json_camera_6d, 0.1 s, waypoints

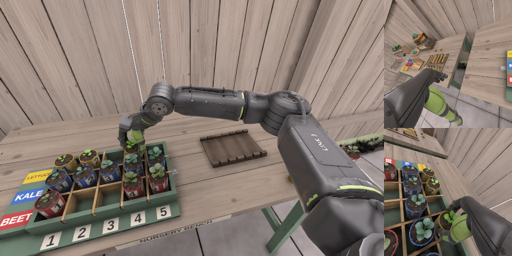R -188 69 551, -8 86 51, -87 -32 39, 45, tips 17 17 125, 21 78 126, 4 77 126, -10 40 66, -22 39 60. L -555 182 168, 0 78 62, 87 31 -39, 96, tips 15 12 123, 21 -106 124, 4 -106 125, -13 -107 122, -28 -104 102. Base. Head -25 38. Camera 1285, 0 -79 -61
{"right": {"position": [-0.188, 0.069, 0.551], "rotation": [-0.492, 0.409, -0.768, -0.866, -0.316, 0.387], "gripper": 0.045, "thumb": [0.017, 0.017, 0.125], "index": [0.021, 0.078, 0.126], "middle": [0.004, 0.077, 0.126], "ring": [-0.010, 0.040, 0.066], "little": [-0.022, 0.039, 0.060]}, "left": {"position": [-0.555, 0.182, 0.168], "rotation": [0.501, -0.539, 0.678, 0.866, 0.308, -0.394], "gripper": 0.096, "thumb": [0.015, 0.012, 0.123], "index": [0.021, -0.106, 0.124], "middle": [0.004, -0.106, 0.125], "ring": [-0.013, -0.107, 0.122], "little": [-0.028, -0.104, 0.102]}, "base": [0.000, 0.000, 0.000], "head": [-0.432, 0.659]}

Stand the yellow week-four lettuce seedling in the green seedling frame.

{"right": {"position": [-0.188, 0.068, 0.550], "rotation": [-0.493, 0.409, -0.768, -0.866, -0.316, 0.387], "gripper": 0.045, "thumb": [0.016, 0.016, 0.125], "index": [0.021, 0.078, 0.126], "middle": [0.004, 0.077, 0.126], "ring": [-0.010, 0.040, 0.067], "little": [-0.020, 0.039, 0.060]}, "left": {"position": [-0.555, 0.182, 0.167], "rotation": [0.509, -0.535, 0.675, 0.861, 0.314, -0.400], "gripper": 0.096, "thumb": [0.015, 0.012, 0.123], "index": [0.021, -0.106, 0.124], "middle": [0.004, -0.106, 0.125], "ring": [-0.013, -0.107, 0.122], "little": [-0.028, -0.104, 0.102]}, "base": [0.000, 0.000, 0.000], "head": [-0.435, 0.659]}
